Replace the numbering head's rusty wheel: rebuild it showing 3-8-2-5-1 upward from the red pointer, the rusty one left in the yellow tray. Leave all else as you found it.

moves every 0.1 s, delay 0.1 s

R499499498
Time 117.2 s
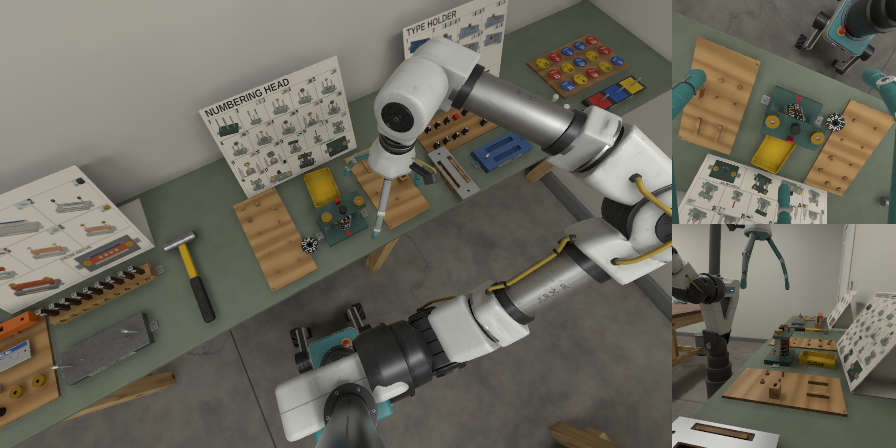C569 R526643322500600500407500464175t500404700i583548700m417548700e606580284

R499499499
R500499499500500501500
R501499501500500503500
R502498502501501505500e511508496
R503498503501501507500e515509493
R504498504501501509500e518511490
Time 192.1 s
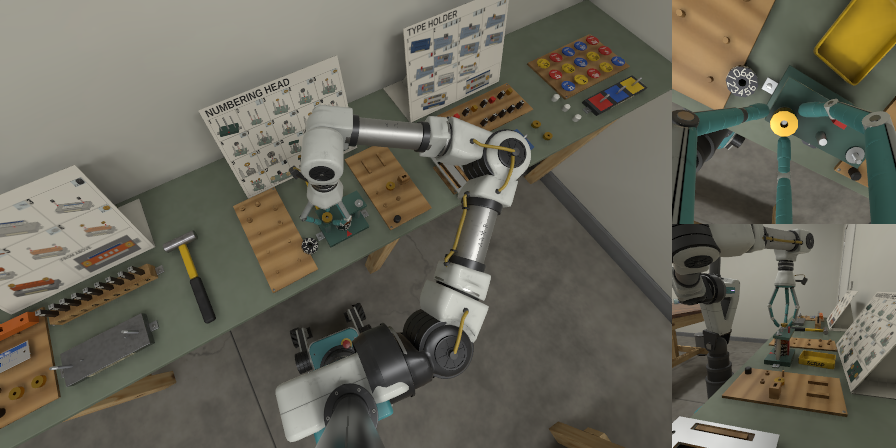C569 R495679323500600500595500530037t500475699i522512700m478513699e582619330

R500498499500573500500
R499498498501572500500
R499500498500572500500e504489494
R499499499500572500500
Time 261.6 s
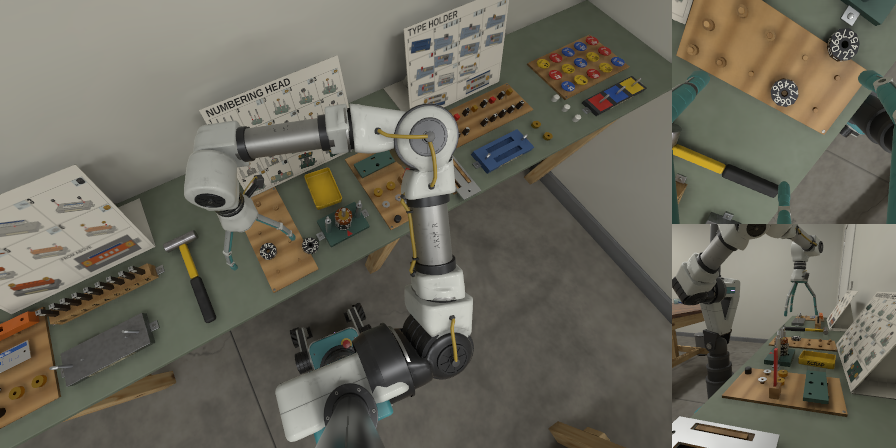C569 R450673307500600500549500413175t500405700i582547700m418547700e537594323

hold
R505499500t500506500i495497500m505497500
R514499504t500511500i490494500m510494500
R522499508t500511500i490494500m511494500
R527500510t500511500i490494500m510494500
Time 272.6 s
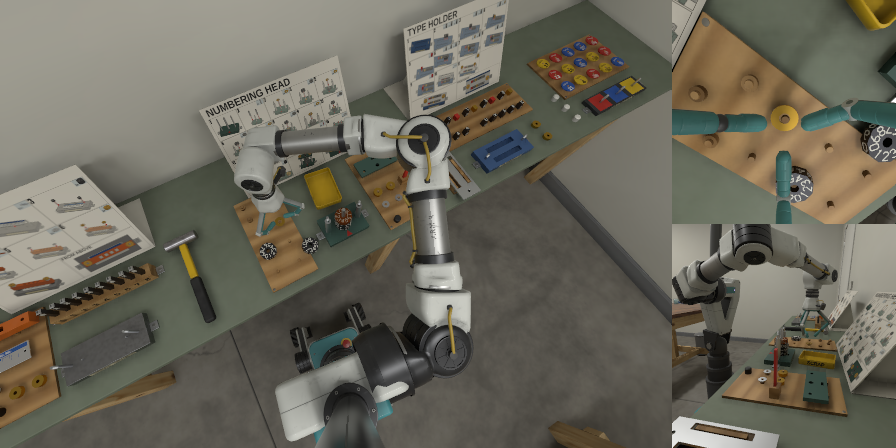C569 R457700331500600501559501419036t500476667i521512667m479512667e545611333

R500438498e505475489
R499444499
R499453499
R499466499
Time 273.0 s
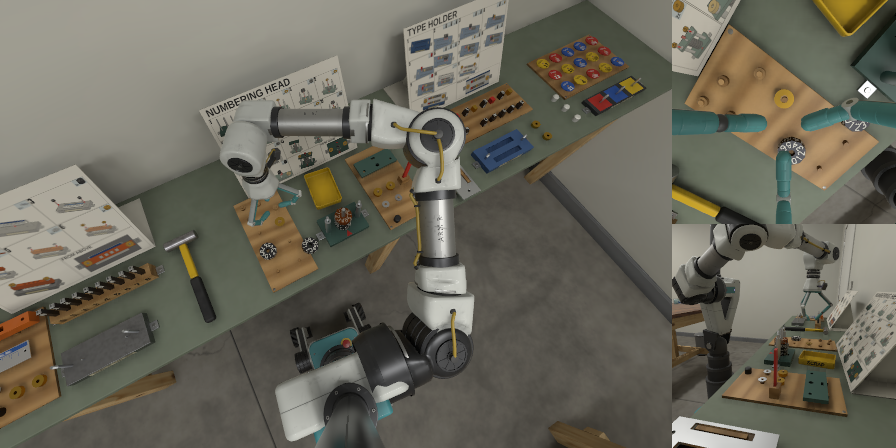C569 R457680331500600501559501419036t500476667i521512667m479512667e546603329

R500480498
hold
hold
hold
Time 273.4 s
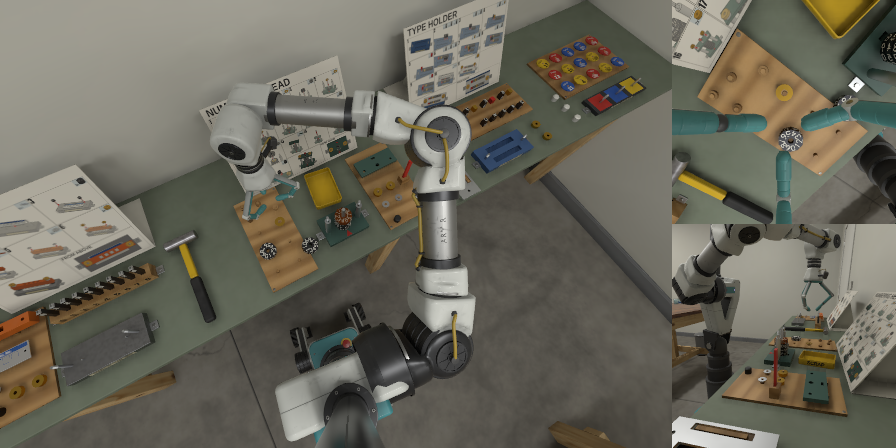C569 R457674331500600501559501419036t500476667i521512667m479512667e546601328

hold
Rt500497504i502501504m498502504
Rt500481518i515509518m485509518
Rt500456529i537521530m463522530
Rt500443524i545526525m455526525
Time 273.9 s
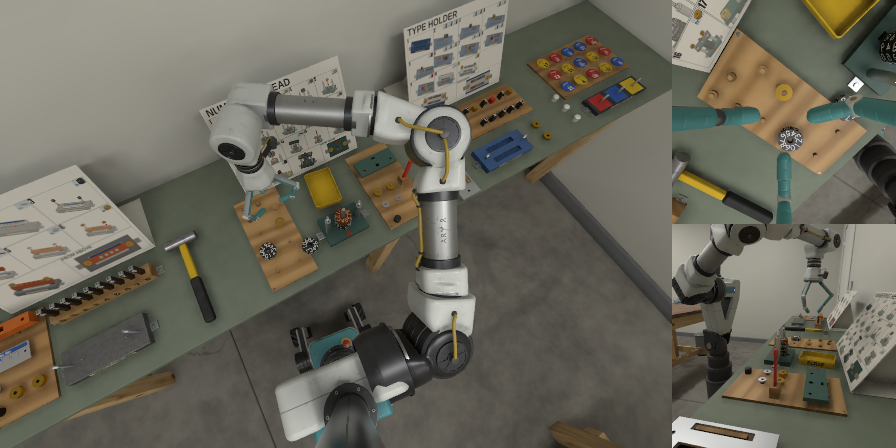C569 R457674331500600501559501419085t500450689i542524689m459524689e546601328

Rt500456510i536521511m464521511
Rt500477501i523514501m477513501
hold
R499499499
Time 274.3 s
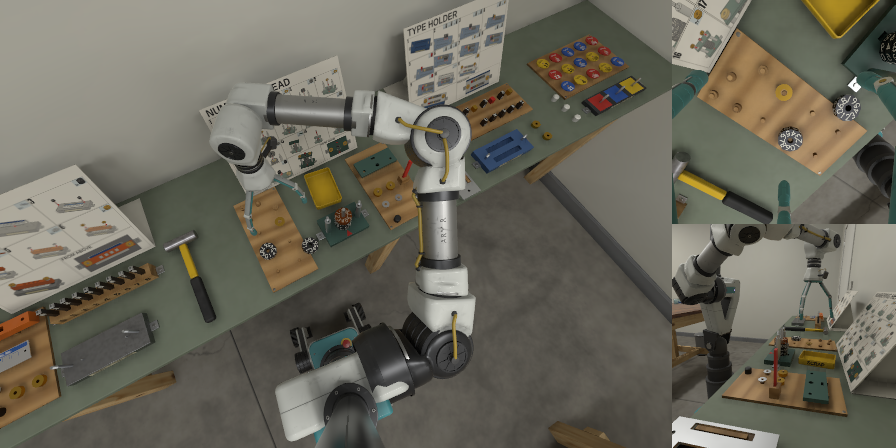C569 R457674331500600501559501419175t500404699i583548700m418548699e546601328

Ri501500500
R505499499t500506500i495496500m506497500
R516500498500501500500t500512500i490494500m511494500
R528500498500502500500t500512500i490494500m511494500
R535500498500503500500t500512500i490495500m510494500
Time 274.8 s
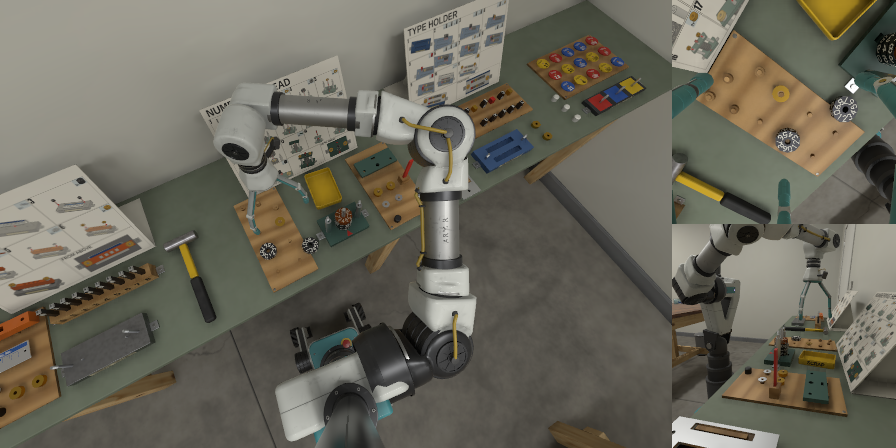C569 R460674331500600500559500419159t500414700i575543700m426543699e548601328

R538500498t500512500i490494500m510494500
R538500498500503499500t500512500i490494500m510494500
R538500497500503499500t500512500i490494500m511494500e537503497
R538500497500503499500t500512500i490494500m511494500e537502495
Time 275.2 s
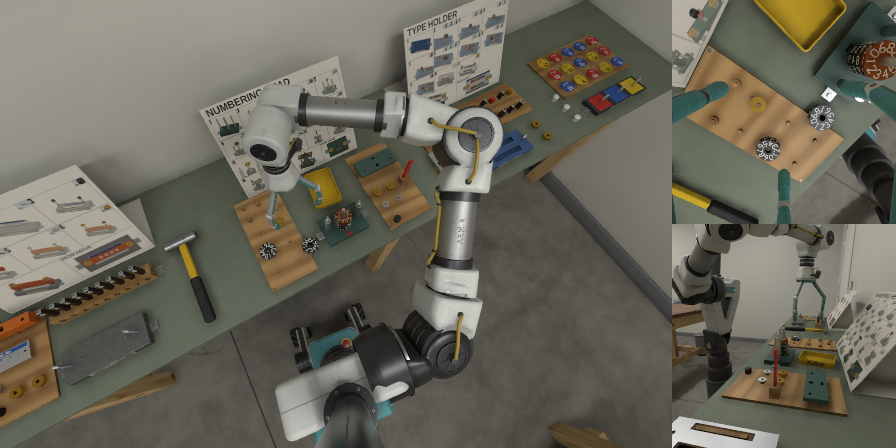C569 R472674331500600501556501417128t500430700i562536700m439535699e560602328

R537500497500503500500t500512500i490494500m511494500e538502493
R537500498500503500500t500512500i490494500m511494500e537506494
R538500498t500512500i490494500m510494500e538508493
R538500498499503499500t500512500i490494500m510494500
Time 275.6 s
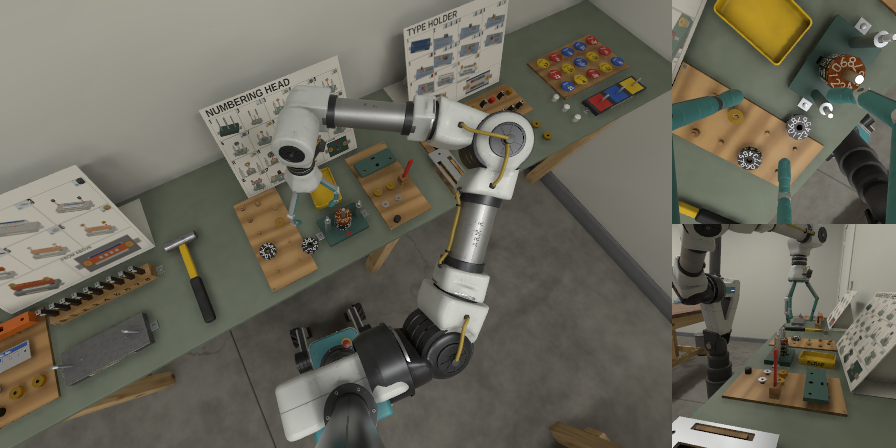C569 R486674330500600501553501415092t500449700i547527700m456526699e575603326

R538500497t500512500i490494500m510494500
R537500497500503499500t500505500i489494500m509494500
R537502497500503500500t500505500i495498500m504497500
R536505497500503500500i496498500m503498500
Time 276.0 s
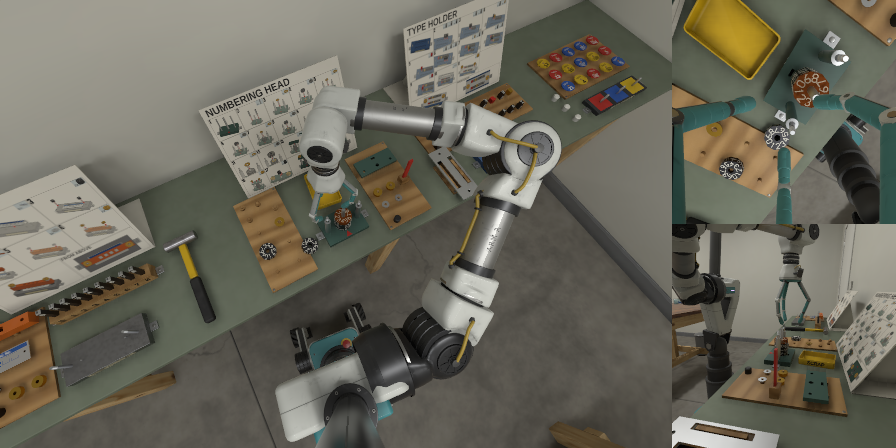C569 R499675330500600500550500414067t500460700i535520700m466519699e587606323

R529511498t500511498i488493498m512493498
R517519499t500501500i498499500m501500500
R507525498e508510500
R501529499
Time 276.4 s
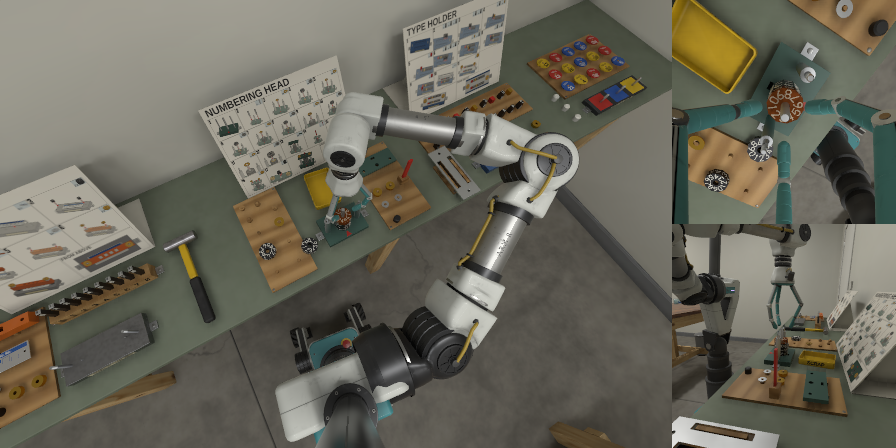C569 R506679330499600500549500413056t500465699i529517699m471517699e594610321

R499529498m498501500
R499529498
R499523499
R499514499
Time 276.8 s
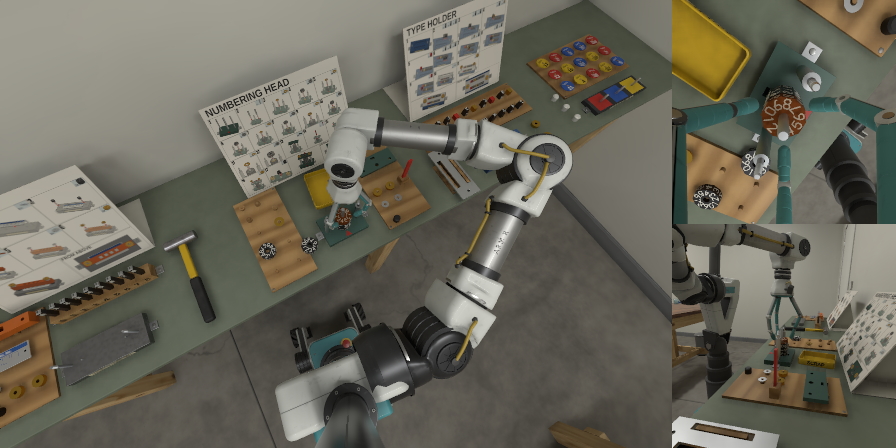C569 R506690330500600500549500413062t500463700i532519700m468519699e594614323

hold
hold
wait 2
Rt500505500i496497500m504498500
hold
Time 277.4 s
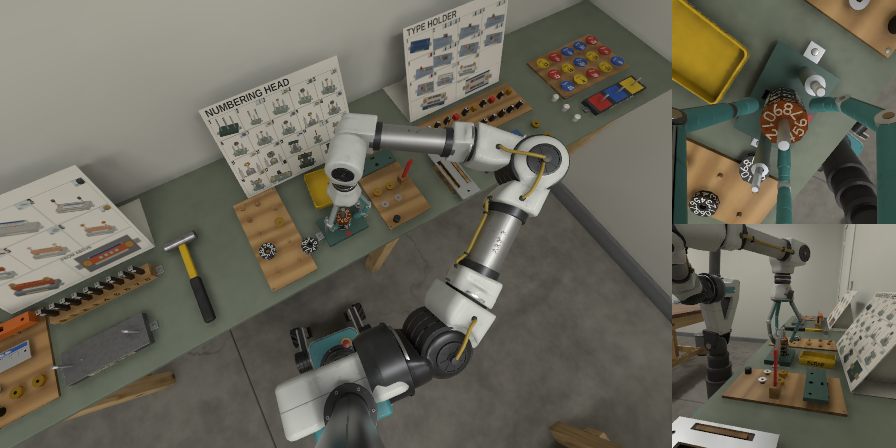C569 R506692330500600500549500413062t500463700i532519700m468519699e594615323

Rt500505500i495497500m504497500
Rt500505500i495498500m504497500
Rt500505500i495498500m504498500
Rt500505500i499500500m500500501
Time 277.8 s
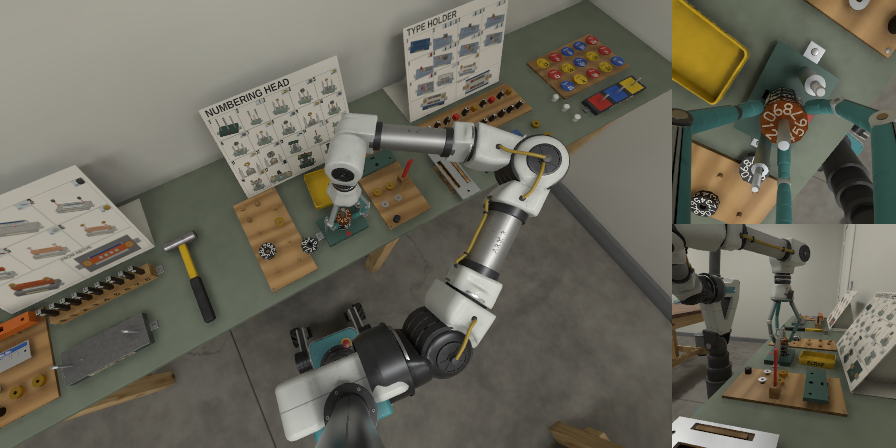C569 R506692330500600500549500413050t500469700i527515700m472516699e594615323

Rt500506498i492495498m507496498
Rt500512496i484490495m516491495
Rt500516495i477486493m523487493
Ri478487493
Ri478488493m521488494
hold
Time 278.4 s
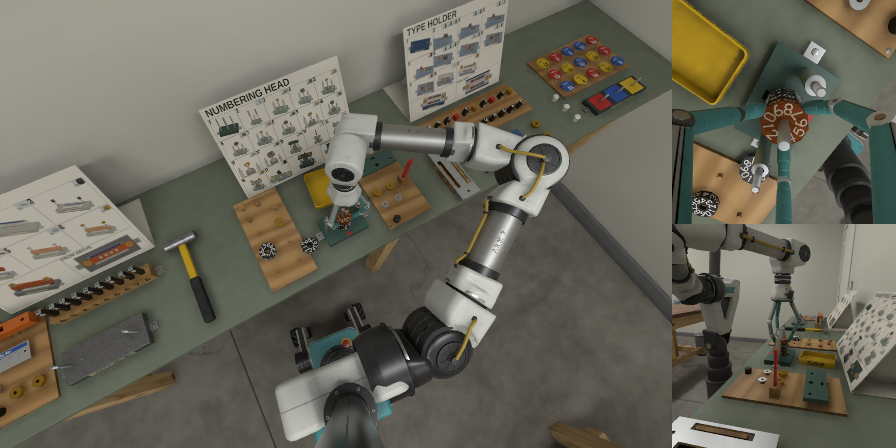C569 R506692330500600500549500413045t500472699i525514699m474515699e594615323

R499494498m521489494
R499488498
R499480498
R499473498
R499467498
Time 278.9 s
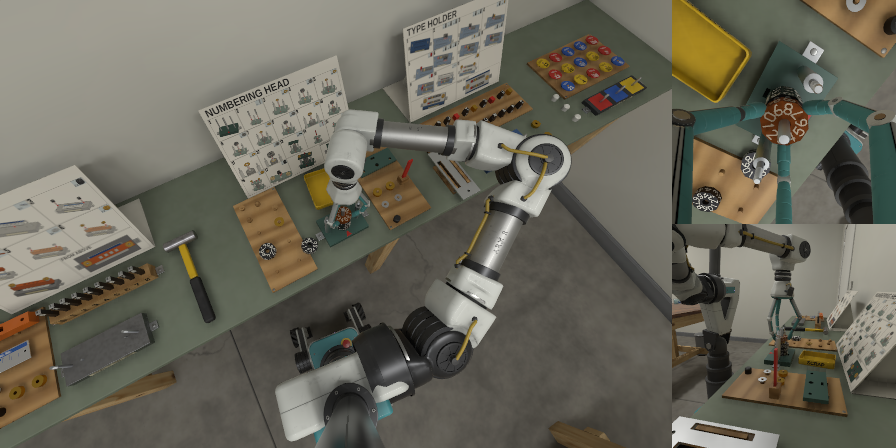C569 R506688330500600500549500413045t500472699i526514699m474515699e594614322

R499465498e501487493
R499465499
R499465500i477489493
R493470508500497500500
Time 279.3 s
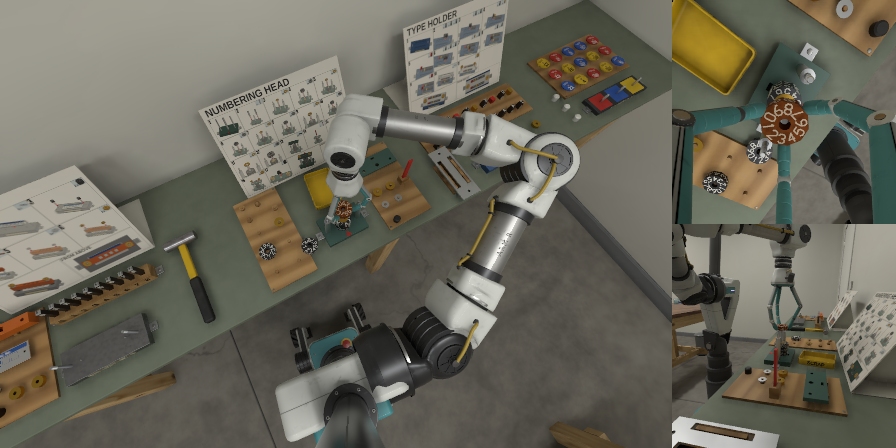C569 R506678330500600500549500413045t500472699i526514699m474515699e594609320

R484479523500491500500
R474489539500485499500
R467496551500482499500e464501518
R464503555501480500500e460504519
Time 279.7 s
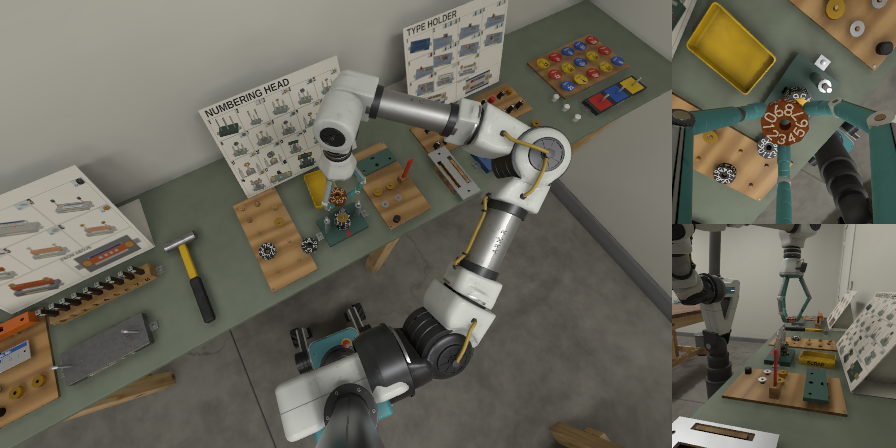C569 R499671341500600499560499420045t500473699i525515699m474515699e585607324

R465511553501480500500e461509519
R470524546501482501500m522489493e467515518
R477537536501487500500
R485548523501491501500
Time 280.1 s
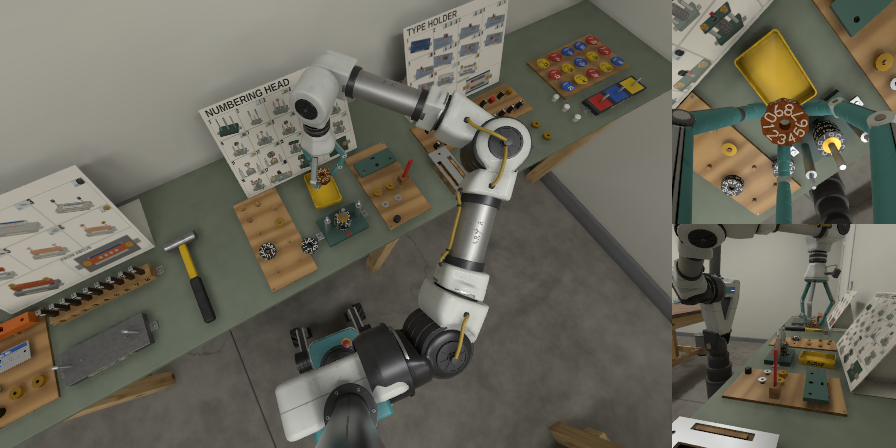C569 R490676356500600499574499433045t500473699i525515699m474515699e575609328

R492553511
R497551504
R499544500
R499531498501500500500
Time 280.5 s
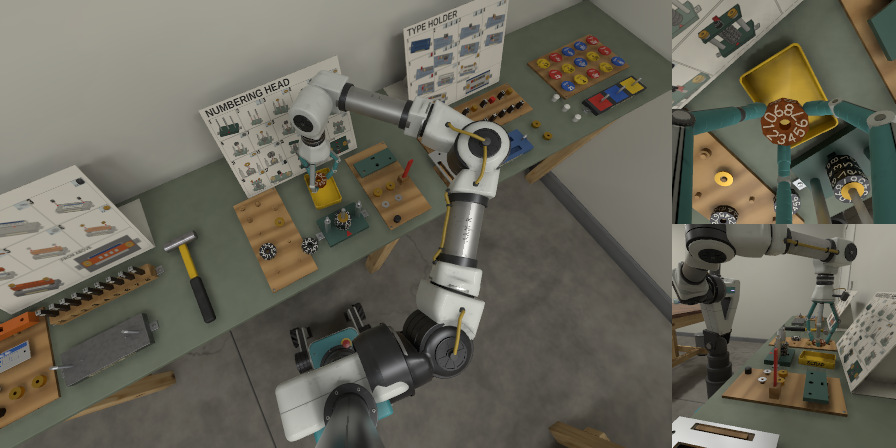C569 R487696360500600500578500437045t500473699i525515699m474515699e572618333

R499517498
hold
hold
hold
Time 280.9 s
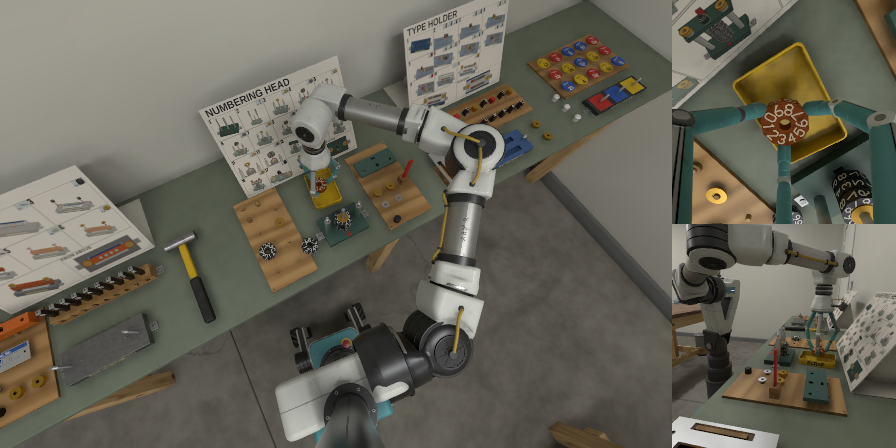C569 R487700360500600500578500438045t500473699i525515699m474515699e572620333

hold
R500504498t500514497m523490493
R500510499e500503501
R500515499
R500515499
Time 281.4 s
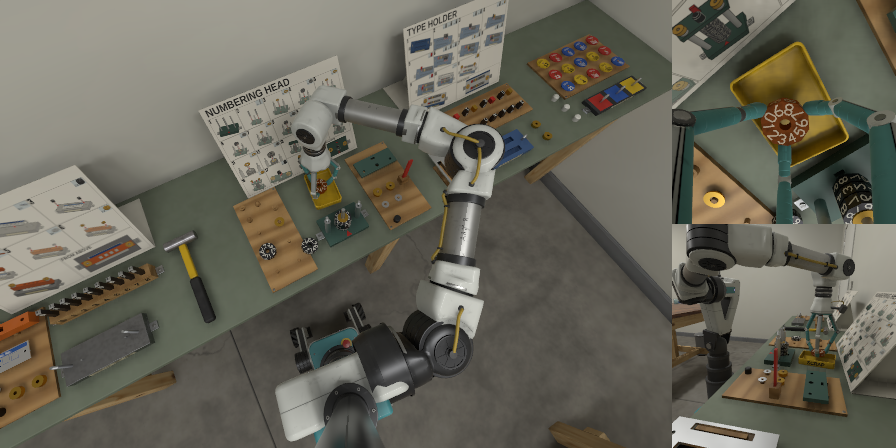C569 R487703360500600500578500437045t500473699i525515700m474516699e572621334

R499513498i477489493
R500510498
hold
hold
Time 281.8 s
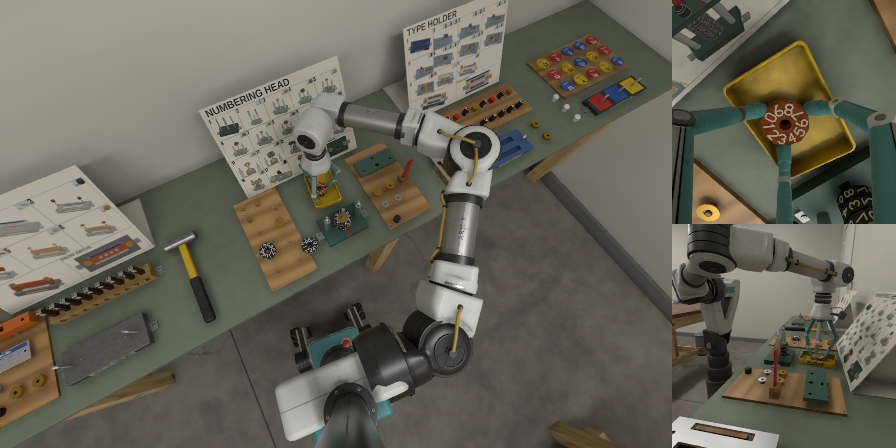C569 R487708360500600500578500438045t500473699i525515700m474516699e571623334

hold
hold
R499499499t500507499i488495497m512494497
Rt500499500i500500501m500500501
Ri501500500m499501500
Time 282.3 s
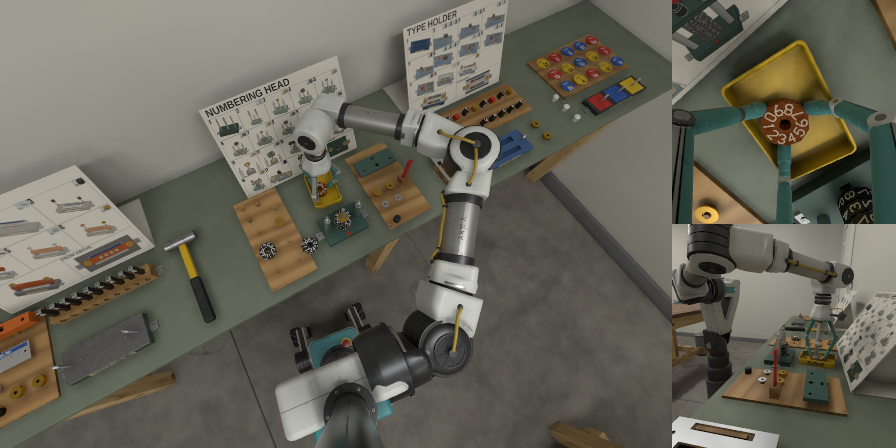C569 R487708361500600500578500437046t500472699i526515700m474516699e572623334

Rt500499500i501501500m499501500
Rt500498499i501501499m499501499
Rt500497500i502501500m498501500
Rt500497500i502501500m497501500
Rt500497501i502501500m499501500
R500493499
R500484499
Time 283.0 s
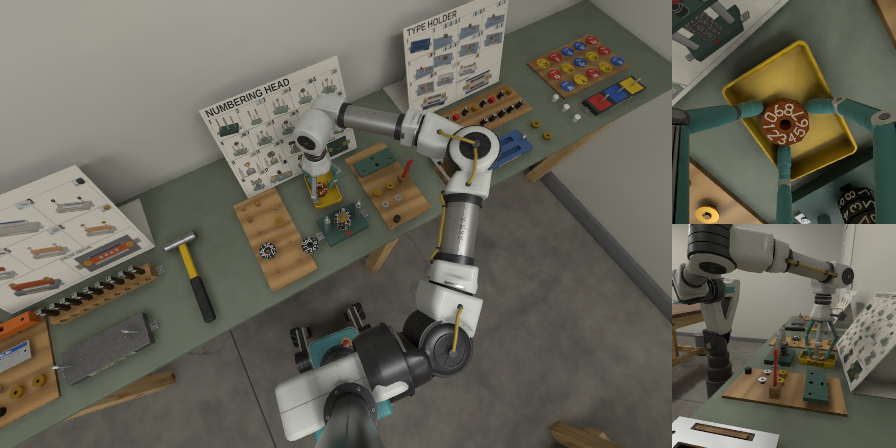C569 R487708361500600500578500437055t500467699i530517700m470518699e571623335

R499472499t500499500m500499500
R499461498
R499451496t500499500
R499442493500501500500
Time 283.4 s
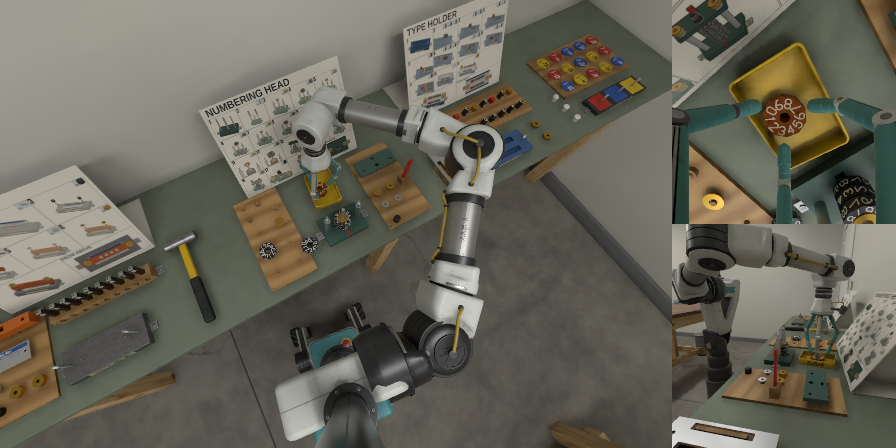C569 R487701361500600500578500437057t500466699i530518700m470517699e572620334

R498441484499504502500t500496500i503502500m497502500e505476490
R497446470498509503500
R496459456496514505500
R495473444495517506500i501500500
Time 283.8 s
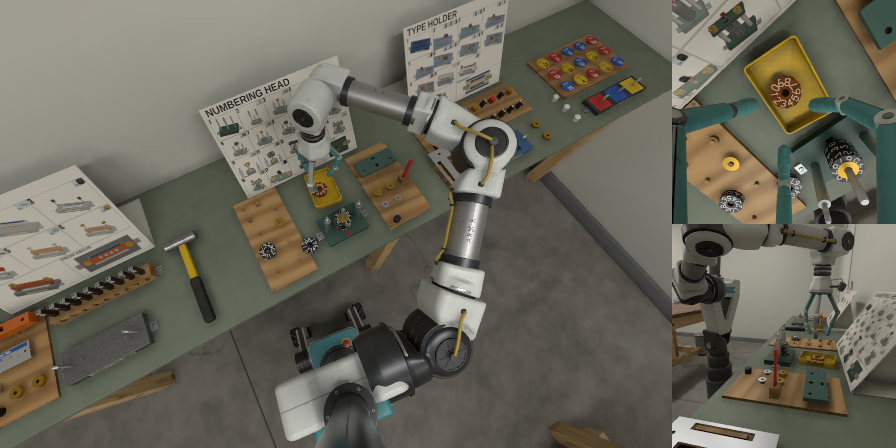C569 R487683356498600500575501434062t500462699i532519700m468519699e573612330

R495486438494519507500
R495494435493520507500
R495501434492520506500e519500493
R494507435492519506500e519500493
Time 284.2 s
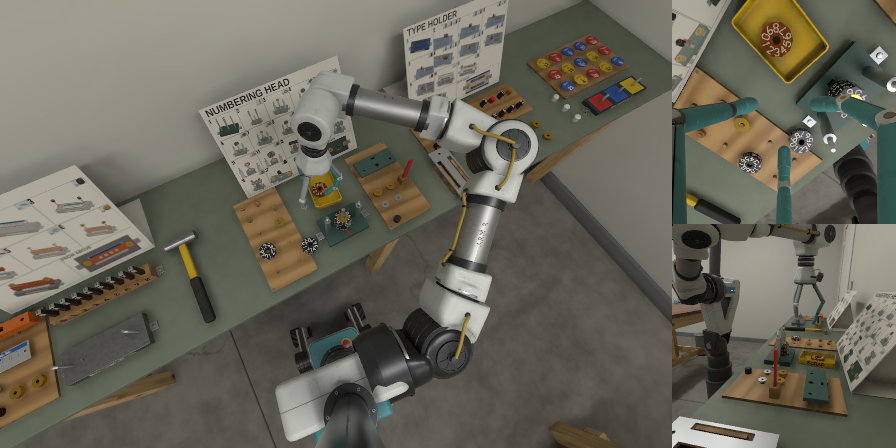C569 R484676335489599495558502418063t500462699i533519700m467519699e581610327

R495519442493517505500
R496533451494514505500
R497546465495510503500
R498552479496506502500
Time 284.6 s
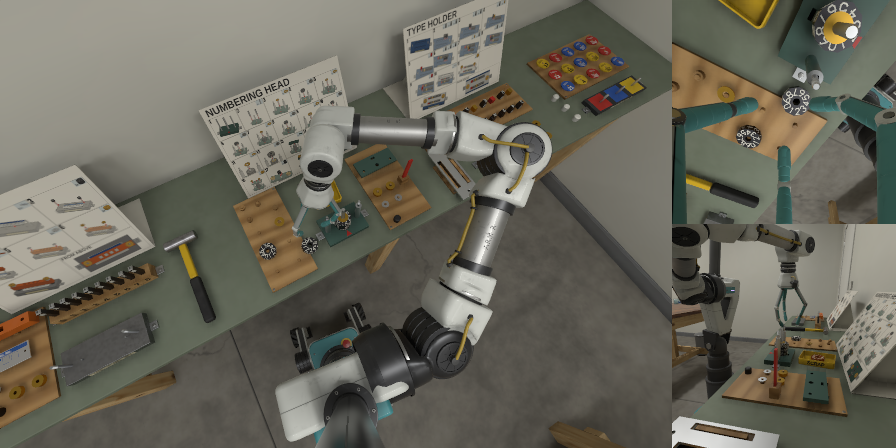C569 R483681318482598491543499410063t500462699i533519700m467519699e584610326

R499549490
R499542496
R500529498e502512504
R499516498
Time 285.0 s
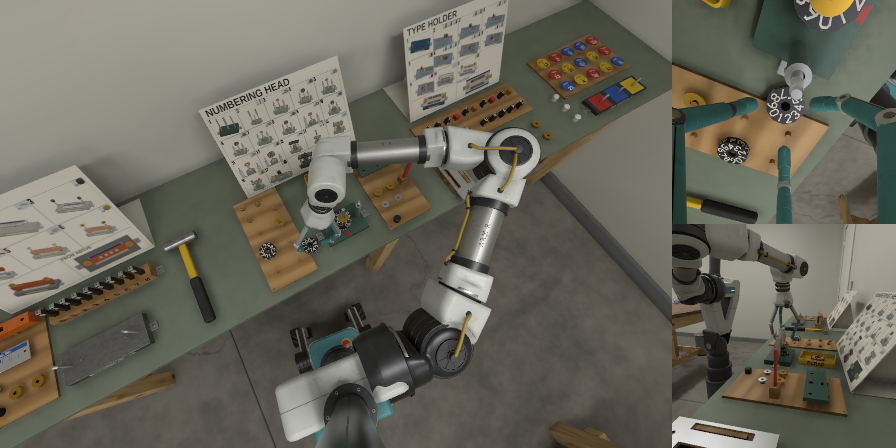C569 R482699312480597488538496407063t500462699i533519700m467519699e584618329

hold
hold
hold
hold
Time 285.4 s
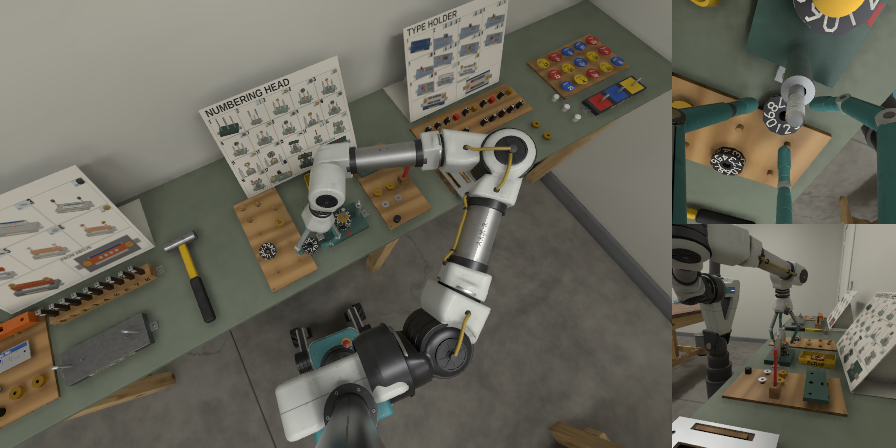C569 R482702312480597488538497408063t500462699i533519700m467519699e584618329

R498504498500500498500
R496509497499499497500
R495514497
R496514497t500503500i497499500m502499500
R498510497t500505500i495498500m504497500
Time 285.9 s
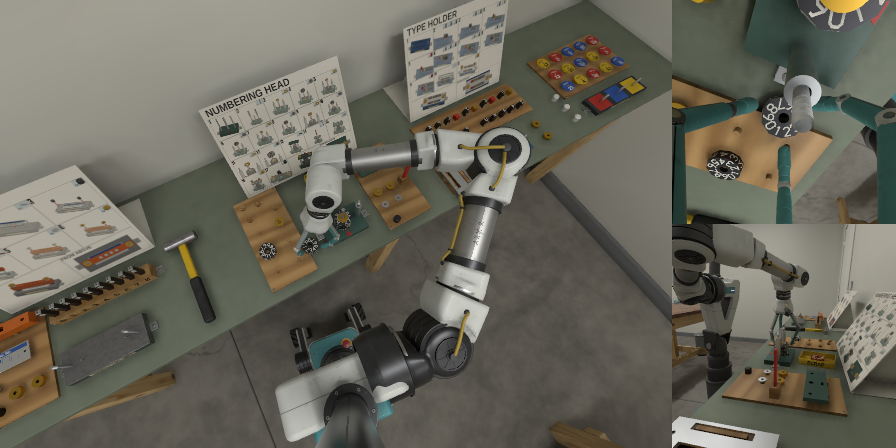C569 R482705312483598487539495408063t500462699i533519700m467519699e580619331

Rt500505500
R499501499t500505500i496497500m504497500
Rt500505500i496497500m504498500
R499499499t500505500i495497500m504498500
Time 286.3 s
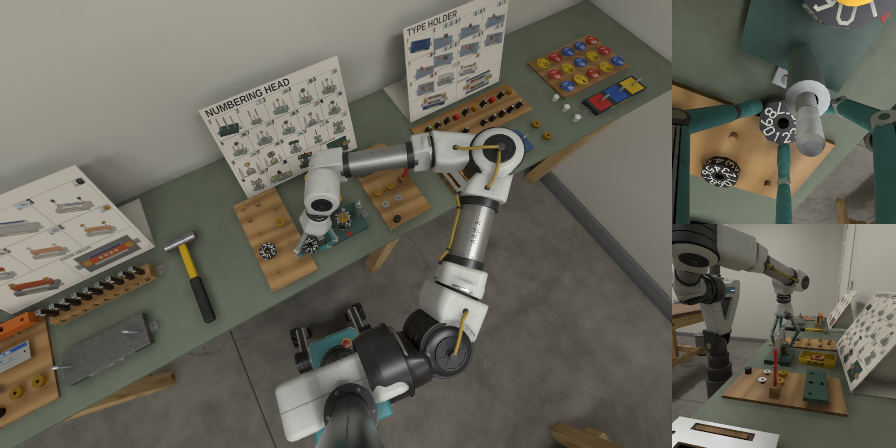C569 R481707311483598487539495408052t500468699i528516700m471516699e580620331

Rt500499500i495497500m501500500
Rt500504499i494497499m505497499
Rt500511497i487493496m513492496
Rt500518495i480489493m521488493
Rt500518495i479488492m521487493
Rt500517496i480488493
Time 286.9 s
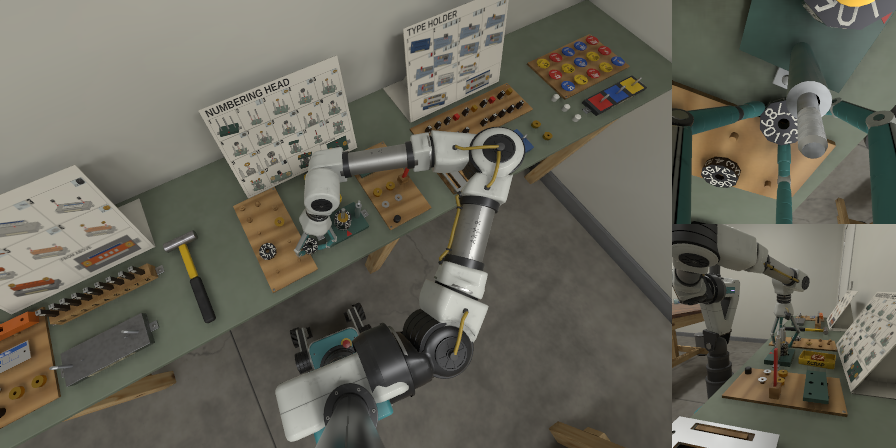C569 R481707311483598487539495408046t500471699i524514700m474515699e580620331

R499497499501500499500
R498492498504500495500
R497485497507500491500
R496475496510500487500
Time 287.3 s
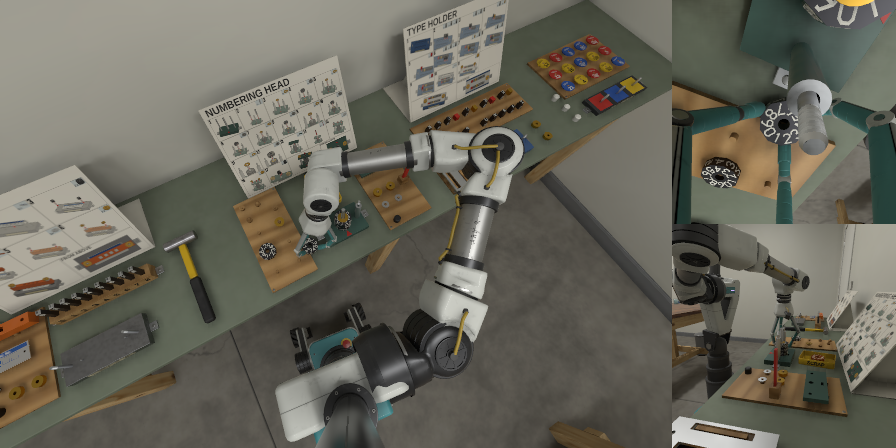C569 R481707311484598488539495408045t500471699i524514699m474515699e579619331

R496466496510500486500
R498454497508501489500e477463489
R501444500504503494500e494468485
R509439505502510498500
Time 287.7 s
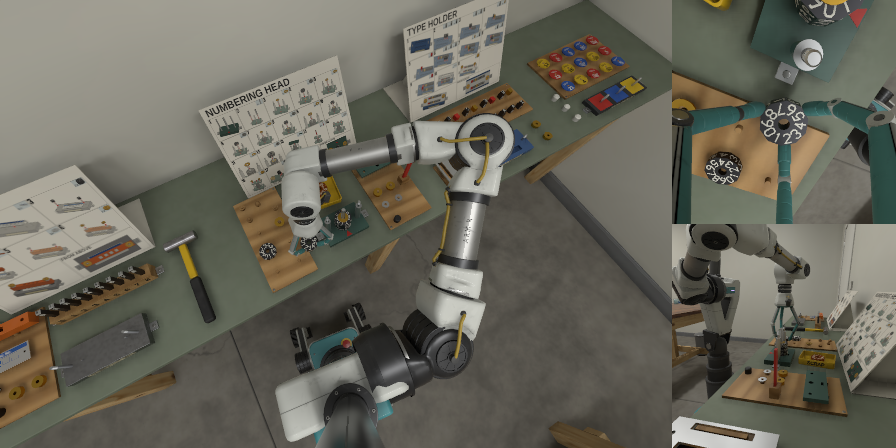C569 R482695311499600499538500407045t500471699i524514699m474515699e568604328

R519441512500520499500
R532452522500534500500t500516496m520486493
R542466529500545500500
R548481534500551500500e552501480
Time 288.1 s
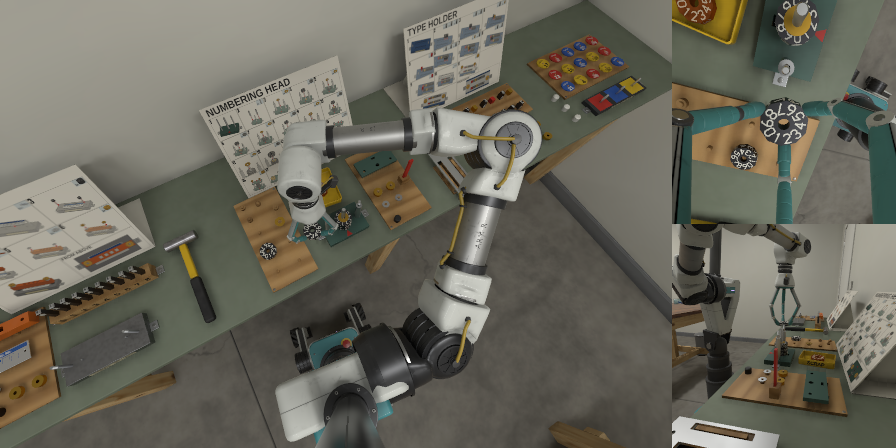C569 R489677317500600500513500401045t500471699i524514699m474515699e580599322

R549491534500551500500e548505481
R540499528500543499500
R529503519500532499500
R516504510500519499500
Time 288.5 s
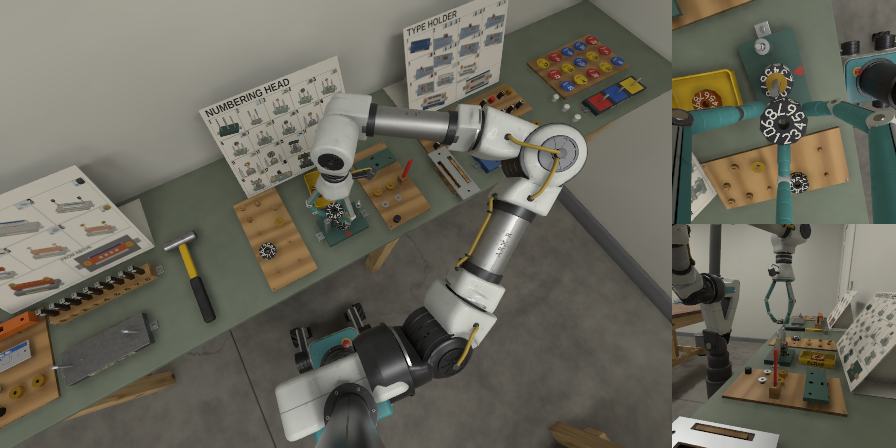C569 R503675328500600500459499409045t500471699i524514699m474515699e592601317

R506502504
hold
hold
hold
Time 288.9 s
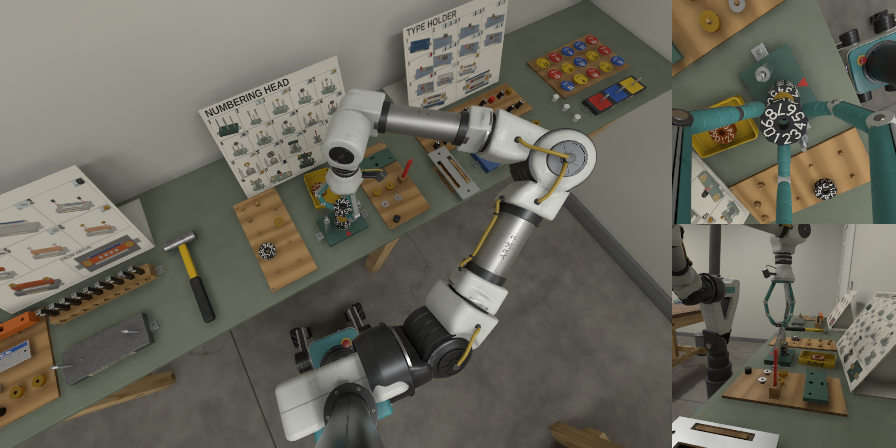C569 R506676330500600499448500414045t500471699i524514699m474515699e593602317

hold
R500500499499499499500
R500502499
R500505499
R499506499i481487493m520485493
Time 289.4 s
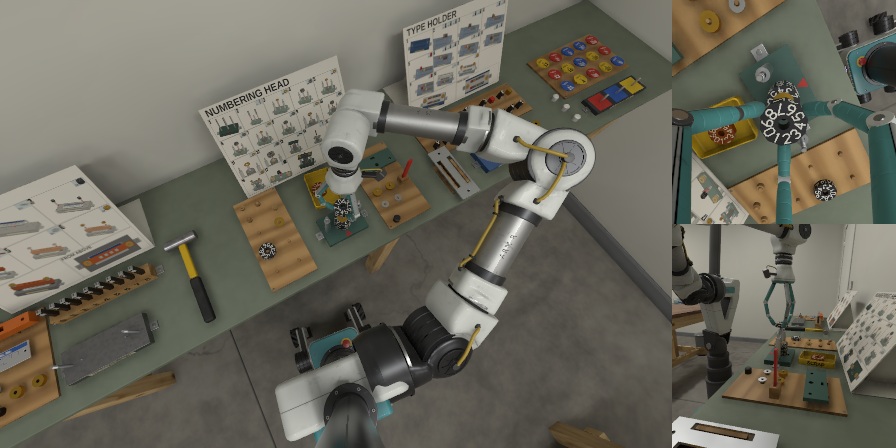C569 R506677330501600499449499414045t500471699i524514699m474515699e593602317

R499509498
R499514498
R500520499
R500524499
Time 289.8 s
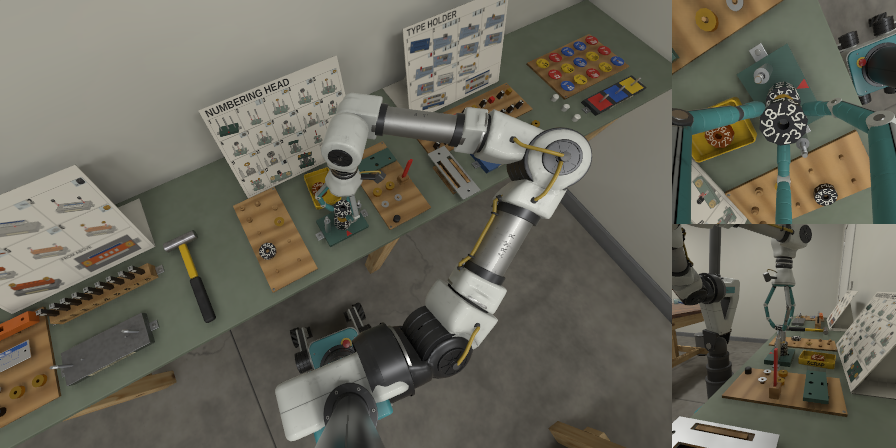C569 R506680330501600499449499414045t500471699i524514699m474515699e593603318

R499525499
R499523499e502509504
R499519499e502507503
R500512498e503505501
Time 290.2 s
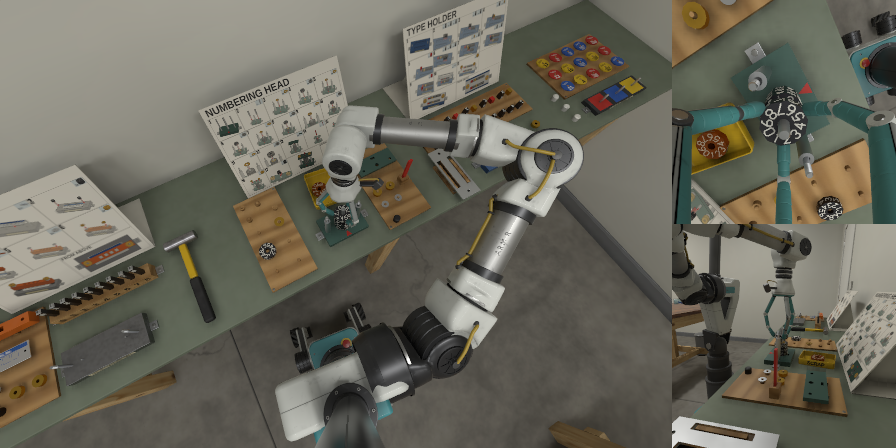C569 R506688330501600498449499414045t500471699i524514699m474515699e593606320

Re504503500
hold
hold
R499499499t500512497i486490495m515489495
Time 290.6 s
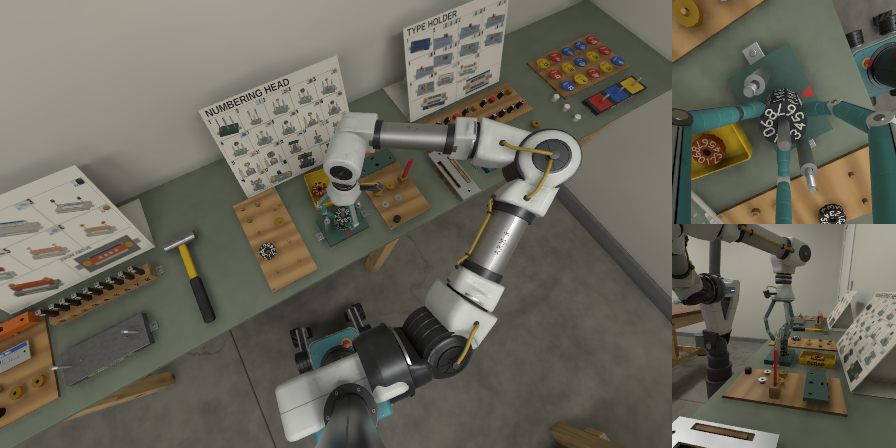C569 R506692330501600499449499414045t500471699i524514699m474514699e593607320

Rt500504499i495497499m505496499
Rt500499500i501500500m499500500
Rt500499500i501501500m499501500
Rt500499500i501501500m499501500
Rt500498500i501501500m498501500
Rt500495500i506503500m495502500
Rm496502500
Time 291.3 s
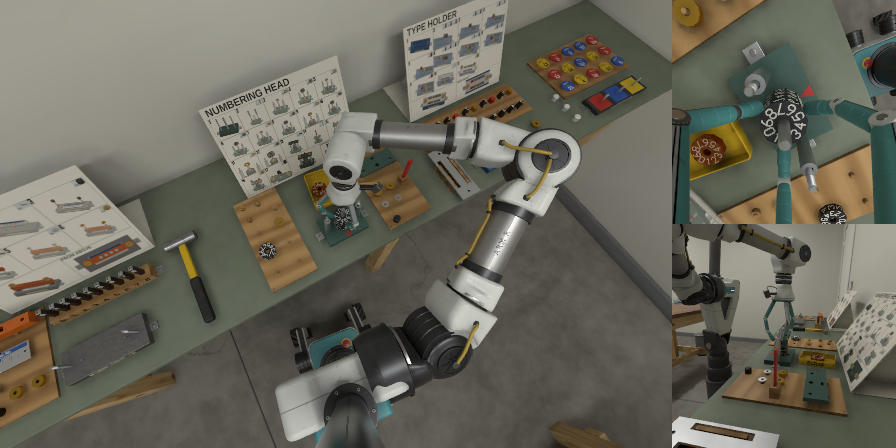C569 R506692330501600498449499414051t500468699i526516699m472516699e593607320

hold
hold
R499497498
R499489498m500501500
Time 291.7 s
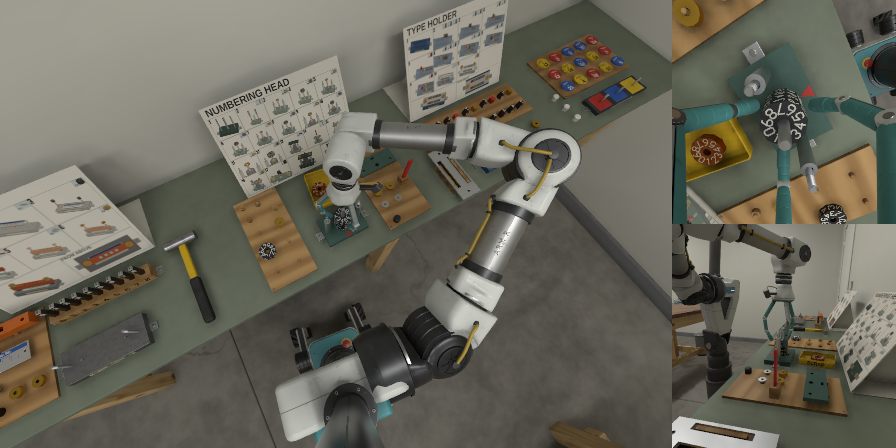C569 R506692330501600498449499414060t500464699i532518699m468518699e593607320

R499478498
R499465499501500501500
R500457499
R500458498
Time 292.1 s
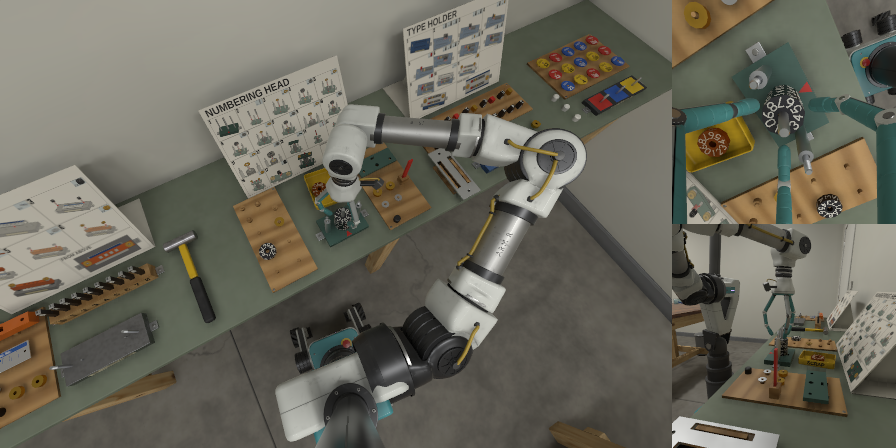C569 R506685330501600499449499414060t500464699i532518699m468519699e593605319

R500464498501500500500e501489492
R499477498e501492494
hold
hold
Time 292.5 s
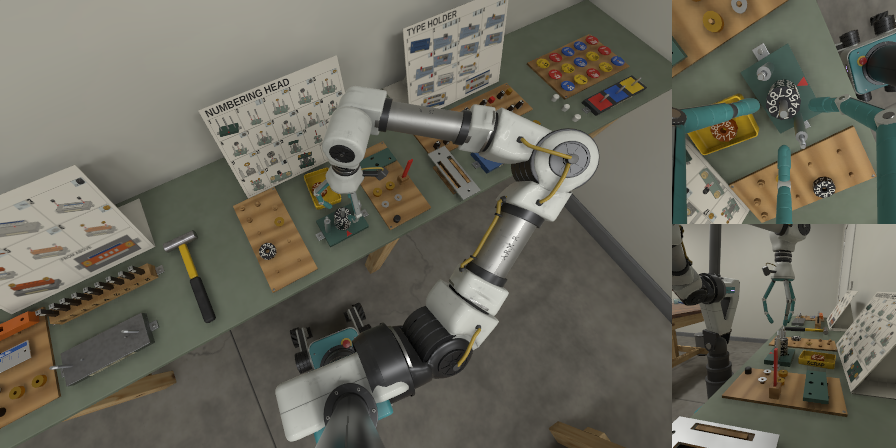C569 R506674330500600500449500414060t500464699i532518699m468519699e594600316

hold
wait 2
Rt500496501i503502501m497502501
Rt500482504i516509504m485509504
Rt500462504i533519504m467519504
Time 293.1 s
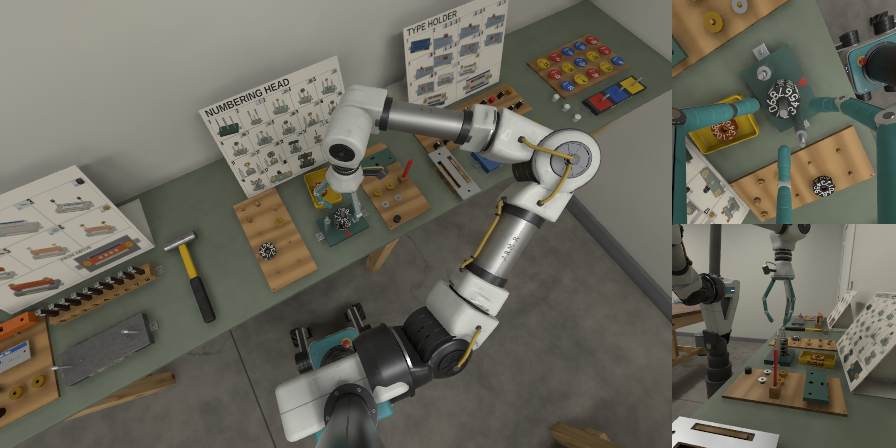C569 R506673330500600500449500414063t500462699i533519700m467519700e594600316

Rt500452499i542524499m458524499
Rt500463496i533519496m467519496
hold
hold
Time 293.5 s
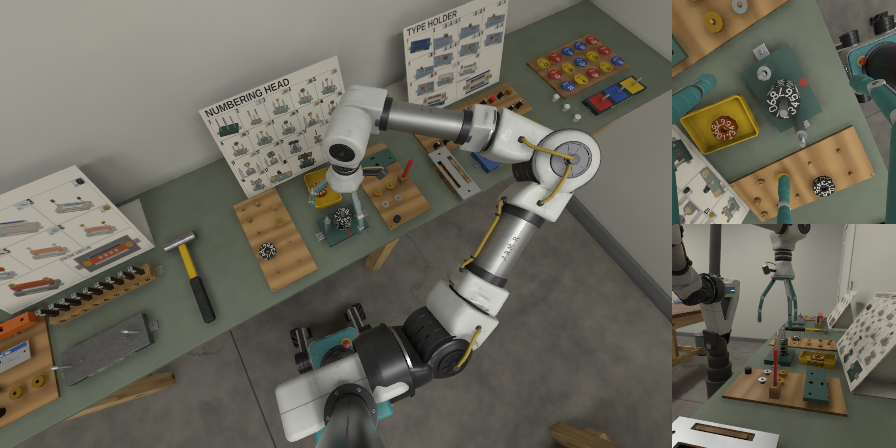C569 R506673330500600500449500414168t500409701i578545701m422545701e594600316

hold
hold
R489499499500493500500t500506500i495497500m504497500
R479499499500486500500t500512500i490495500m509494500
R469500500500480500500t500512500i491495499m509495499
